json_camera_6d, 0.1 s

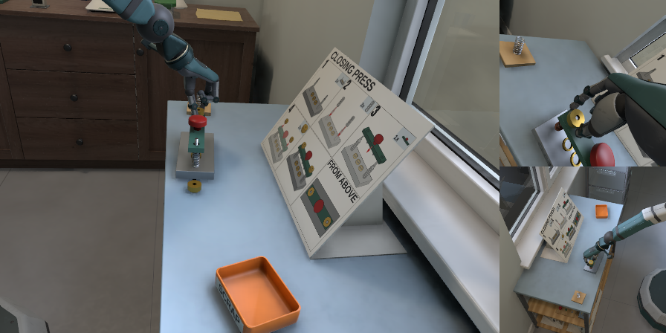R -121 -140 996, -10 85 51, 87 -18 47, 8, tips 0 28 125, 30 59 126, 7 45 74. Camera 502, 10 -85 -51
{"arm": {"position": [-0.121, -0.140, 0.996], "rotation": [-0.489, -0.492, 0.720, 0.866, -0.178, 0.466], "gripper": 0.008, "thumb": [0.000, 0.028, 0.125], "index": [0.030, 0.059, 0.126], "middle": [0.007, 0.045, 0.074]}}

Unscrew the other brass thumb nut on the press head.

{"arm": {"position": [-0.121, -0.140, 0.996], "rotation": [-0.490, -0.492, 0.720, 0.866, -0.178, 0.467], "gripper": 0.013, "thumb": [-0.001, 0.024, 0.125], "index": [0.031, 0.063, 0.125], "middle": [0.007, 0.044, 0.074]}}
